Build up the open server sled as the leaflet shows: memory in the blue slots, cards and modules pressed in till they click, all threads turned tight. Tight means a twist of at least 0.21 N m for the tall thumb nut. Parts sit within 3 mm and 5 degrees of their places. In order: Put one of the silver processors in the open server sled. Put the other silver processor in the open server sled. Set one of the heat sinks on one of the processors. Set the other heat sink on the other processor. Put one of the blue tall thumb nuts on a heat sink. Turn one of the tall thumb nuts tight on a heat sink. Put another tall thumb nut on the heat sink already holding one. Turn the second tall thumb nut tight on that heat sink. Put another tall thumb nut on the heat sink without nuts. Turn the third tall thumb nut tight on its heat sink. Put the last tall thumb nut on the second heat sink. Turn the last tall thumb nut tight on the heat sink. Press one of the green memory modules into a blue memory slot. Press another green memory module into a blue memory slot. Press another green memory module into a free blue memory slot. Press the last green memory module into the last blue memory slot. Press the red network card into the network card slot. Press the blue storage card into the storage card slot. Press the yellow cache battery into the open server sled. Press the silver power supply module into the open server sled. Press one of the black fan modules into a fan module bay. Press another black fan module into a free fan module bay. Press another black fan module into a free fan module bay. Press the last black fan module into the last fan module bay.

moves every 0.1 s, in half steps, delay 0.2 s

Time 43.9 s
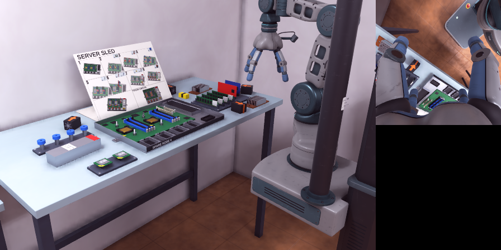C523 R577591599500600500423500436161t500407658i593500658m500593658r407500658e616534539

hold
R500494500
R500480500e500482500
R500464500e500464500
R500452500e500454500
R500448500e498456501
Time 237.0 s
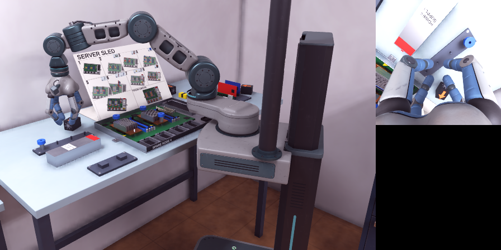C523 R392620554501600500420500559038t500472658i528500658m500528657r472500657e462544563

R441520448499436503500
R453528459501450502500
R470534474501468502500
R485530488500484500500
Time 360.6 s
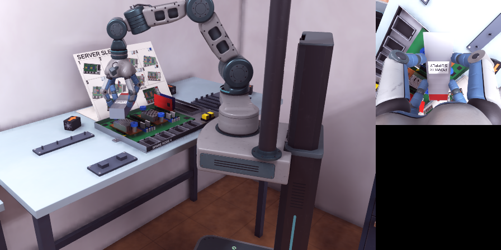C523 R443610576499600500433500574075t500454656i548500657m500547657r453500657e511528581

R575496589502466499500
R575496589502466499500
R575496592502466499500
R575496592501466497500
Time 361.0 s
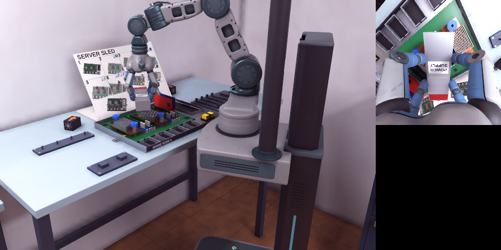C523 R458610595499600500417499555075t500454656i548500657m500547657r453500657e526525586

R576496591501466497500
R573498590502466499500
R573498590501466502500
R575500589500466500500
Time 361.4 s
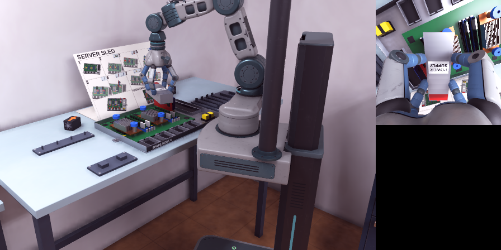C523 R474610614500600500405500533075t500454656i548500657m500547657r453500657e538523590

R573506590502466499500
R570516585502468499500
R554544565502476499500
R534570540502486499500e494524526
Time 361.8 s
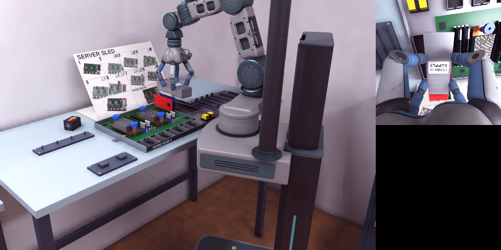C523 R490611633499600499400499508075t500454656i548500657m500547657r453500657e545523593

R513574515502494499500
R502560503
R498532497
R499510498
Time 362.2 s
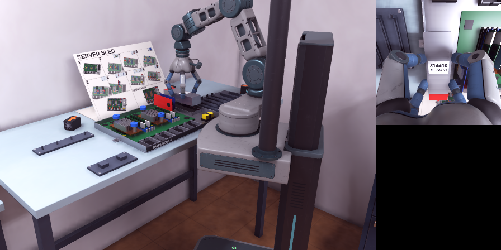C523 R496625640500600499400500499075t500454656i548500657m500547657r453500657e545527598

hold
Rt500522494m501464486
hold
R499496498
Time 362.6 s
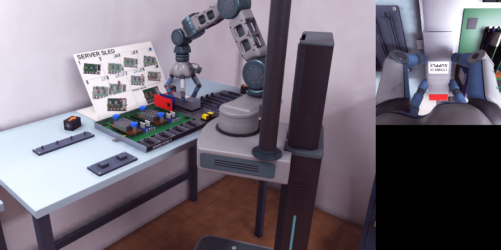C523 R496628640500600500400500499075t500454656i548500657m500547657r453500657e544528599

R498498497501498502500
R498500497
R499504498
R500506500
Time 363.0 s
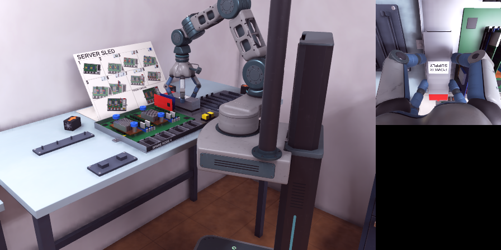C523 R496629640500600500400500498075t500454656i548500657m500547657r453500657e544528599

R500506500
R500506500
R500506500
R500506500
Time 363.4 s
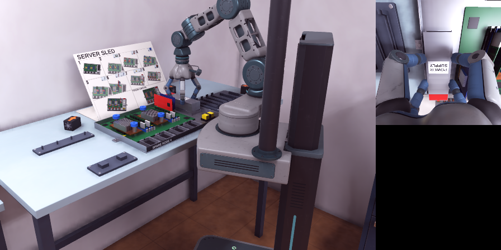C523 R496630640499600500400499498075t500454656i548500657m500547657r453500657e543528599

R500506500
R502504499
hold
hold
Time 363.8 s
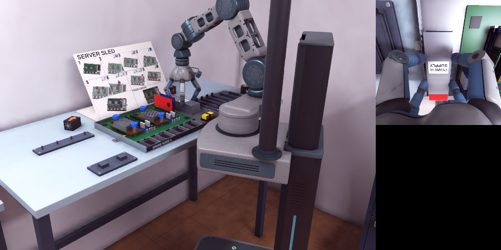C523 R496632640499600500400499498075t500454656i548500657m500547657r453500657e542529600

R500504500t500528491i455500481m501456481r544500481
R500510500t500529490i453500479m501454479r546500479
R500514500i453500478m501453478
R500518500t500529490m501453478
R500524500
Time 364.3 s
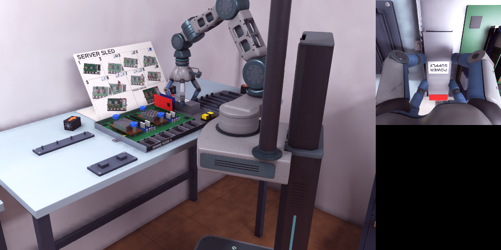C523 R496633640499600500400499498074t500454656i547500657m500547657r454500657e542529600

R502528499t500530489i454500479m500454479
hold
hold
R502512499
R502502499t500523493i464500486m500464486r536500486
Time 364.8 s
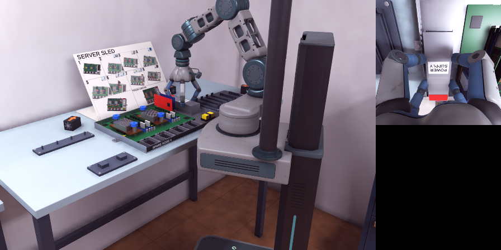C523 R496633640499600501400499498074t500454656i547500657m500547657r454500657e542529600

R502500499t500508498i487500497m500487497r513500497
Rt500499500i501500500m500501500r499500500
Rt500497500i503500500m500503500r497500500
Rt500496500i504500500m500504500r496500500
Rt500490501i510500500m500510500r490500500
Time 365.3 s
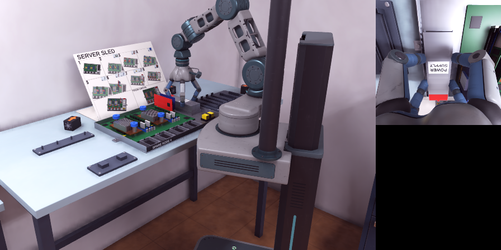C523 R496633640499600500400499498077t500453656i548500657m500548657r452500657e542529600

Rt500488501i510500500m500510500r489500500
Rt500492501i507500500m500507500r492500500
Rt500498500i502500500m500502500r497500500
Rt500501500
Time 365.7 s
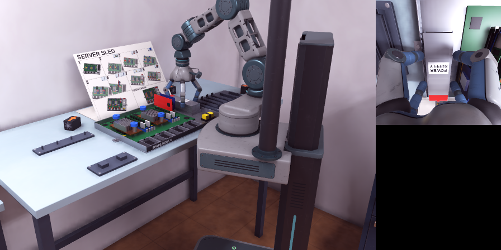C523 R496633640499600500400499498095t500443657i557500657m500557657r444500657e542529600

Rr501500500
Ri499500501
R501500502
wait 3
R501500502
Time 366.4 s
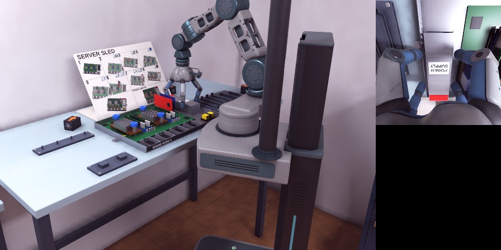C523 R496633640499600500400499498099t500441657i558500658m500559657r441500657e542529600

hold
R500496500
R499474498
R495446496500502500500t500506501i494500500m500494501r506500501
R476420490500504500500t500512501i488500500m500488501r512500501
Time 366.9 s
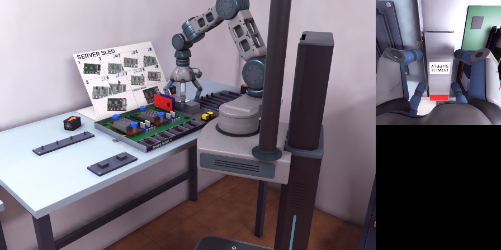C523 R496633640499600500400499498099t500441657i558500658m500559657r441500657e543529600

R452410479500504500500t500512500m500488500r512500500
R423422465500506500500t500501500i498500500m500498500r502500500
R402444453499510498500t500510498i485500497m500485497r515500497
R387468448499510498500t500504500i495500500m500495500r504500500
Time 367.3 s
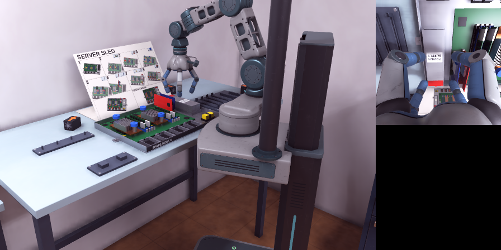C523 R492618638499600501400499500080t500451658i549500658m500550658r451500658e544525596

R381486446499510498500t500512497i483500496m500483496r517500496e425520503
R382494444500510500500t500499501i502500501m500502501r498500501
R384498443500510500500
R382500444499510503500
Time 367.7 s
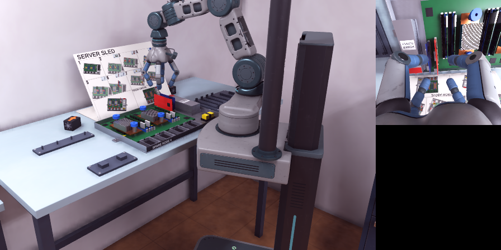C523 R470610628500600500400500508063t500458657i540500657m500540657r460500656e532526596

R381502446498510501500
R382500444500510500500
R382500444501510502500
R382500444501512502500
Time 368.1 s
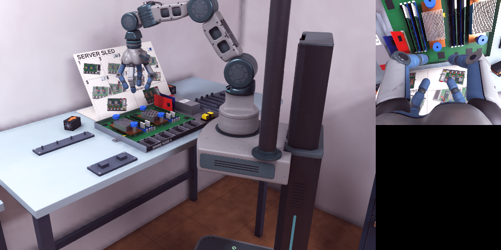C523 R445609617500600500401500515068t500456658i543500658m500543658r457500657e513531596

R384500446501512502500
R382504444500510500500e395548474
R384508443499510503500e395556474
R386520447499510503500e395556470
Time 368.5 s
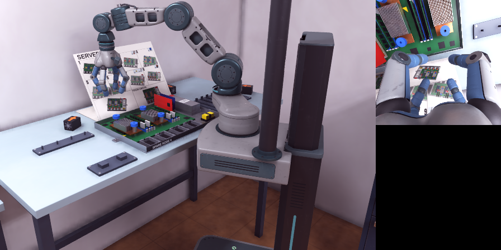C523 R421609606500600500403500523069t500456658i543500658m500543658r457500657e491538592

R390532449501510502500
R405556456501508502500
R428572465501506502500
R460572484
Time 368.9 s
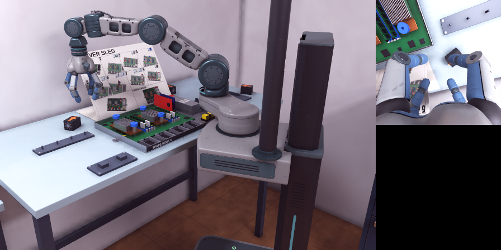C523 R397613595500600500405500531069t500456658i543500658m500543658r457500657e468549586

R482560495499502503500
R496534501
hold
R500500500
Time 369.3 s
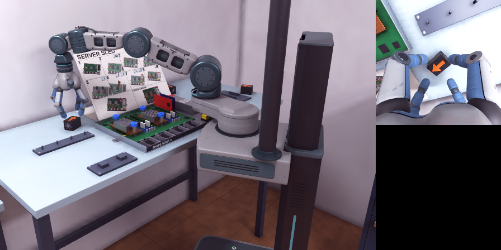C523 R386627590500600500406500533069t500456658i543500658m500543658r457500657e458559582

hold
hold
hold
R500516500
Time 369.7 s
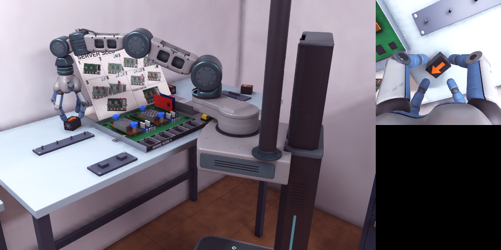C523 R386628590500600500406500534069t500456658i543500658m500543658r457500657e458559582

R501532502
R501534502502500499500
R501522502
R500512500
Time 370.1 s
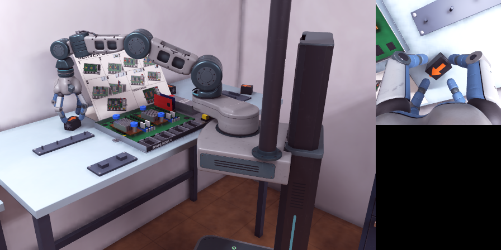C523 R386632590500600500406500534069t500456658i543500658m500543658r457500657e458560582

hold
R498502501
Rt500506500i494500500m500495500r505500500
hold
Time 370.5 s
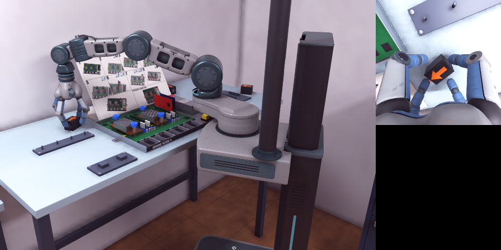C523 R386635590500600501406500534069t500456658i543500658m500543658r457500657e458561582

Rt500506500m500495500r505500500
Rt500506500i494500500m500495500r505500500
Rt500506500i494500500m500495500r505500500
Rt500506500i499500500m500495500r500500499
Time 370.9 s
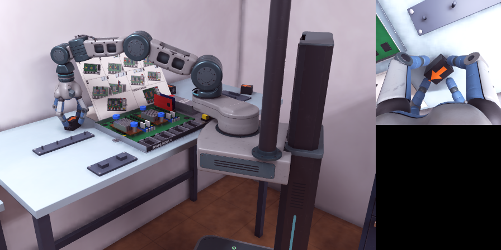C523 R386635590500600501406500534059t500462658i538500658m500539658r461500657e458561582

Rt500506500m500495500r500500499
Rt500506500i500500499m500495500
Rt500506500m500495500
Rt500503499m500495500r499500500
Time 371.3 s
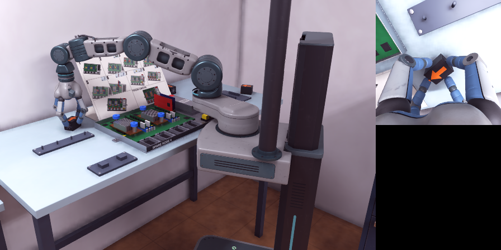C523 R386635590500600501406500534046t500469658i537500658m500534658r461500657e458561582

Rt500500499m500495500
Rt500504498i494500498m500495498r505500499
Rt500512496i484500495m500486494r516500496
Rt500519492i475500490m500477488r525500491
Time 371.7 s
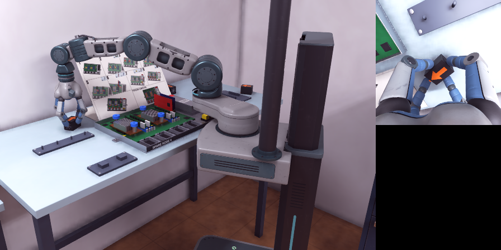C523 R386635590500600501406500534038t500472658i538500658m500529658r460500657e458561582

Rt500519491i472500488m500474486r527500489
hold
Rm500475487
Rt500518492
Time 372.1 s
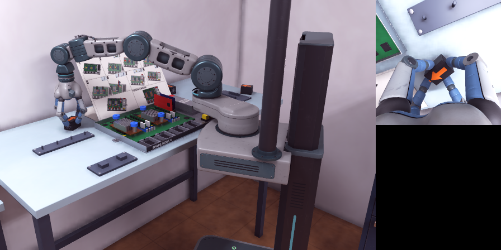C523 R386635590500600501406500534034t500475657i535500657m500527657r463500657e458561582

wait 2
R503474498500498500500
R511446495500494500500e512480499
R532422483500484500500
R556418472500476500500
R578432462500468500500
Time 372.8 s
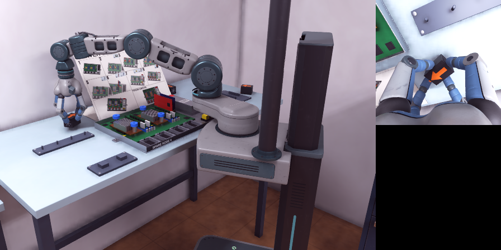C523 R387630590500600501405500532034t500475657i535500657m500527657r463500657e459559582

R595454455499464498500
R604474451499460498500
R605484448499458498500e598452494
R607492447499458498500e596458492
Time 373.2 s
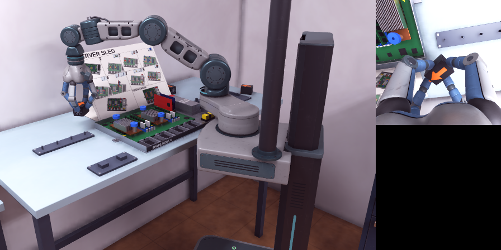C523 R402616582499600501401499511034t500475657i535500657m500527657r463500657e474546581

R607498447499458498500e591462491
R607500447501460497500
R607500447501460497500i474499489r526499489
R607502447499458498500
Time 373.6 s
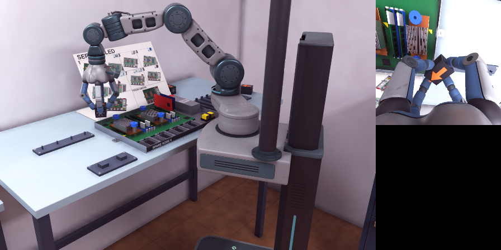C523 R423614571499600501402499481034t500475657i535500657m500527657r463500657e495536579

R607504447499458498500
R605510448499458498500
R602520450501460497500
R592538454501464497500
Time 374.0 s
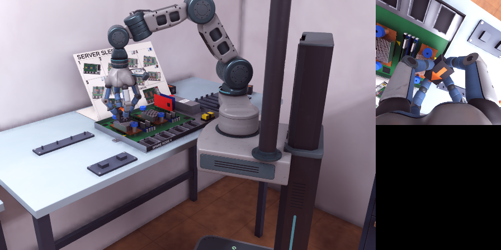C523 R445615560499600501412499453034t500475657i535500657m500527657r463500657e513528576

R578552462499468498500
R551556475499478498500t500517492i473499489r526499489
R524550489499490498500i473499489r526499489
R505530497i474499489r526499489
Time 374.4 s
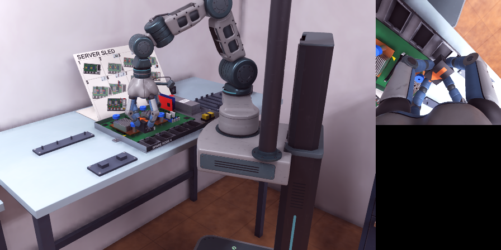C523 R464622550499600501427500432034t500475657i535500657m500527657r463500657e524524575

R500510500i474499489r526499489
R501500502500500500500i474499489r526499489
Ri474499489r526499489
Ri474498489r526499489
